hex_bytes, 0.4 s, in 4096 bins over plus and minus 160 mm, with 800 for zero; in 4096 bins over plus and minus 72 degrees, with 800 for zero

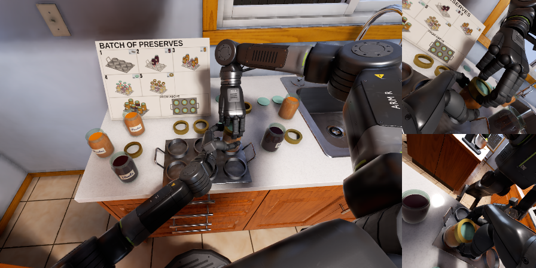R 107 455 414, 1 100 0, 6 0 -100, 54, tips 12 11 124, 25 81 125, 7 81 125, -10 43 56, -22 42 51. L 102 499 413, 84 27 47, 48 0 -87, 59, tips 15 -9 124, 24 -83 125, 6 -83 125, -10 -43 56, -22 -42 51. Base. Head -20 50. Camera 568, 0 76 64, 100 0 0

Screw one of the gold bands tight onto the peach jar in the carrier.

7F38047FF8007FECED96A80E7DD8098008008008008008008008008008008008008008008008008008008A5800800800800800800800800800800800800800800800800800800800800
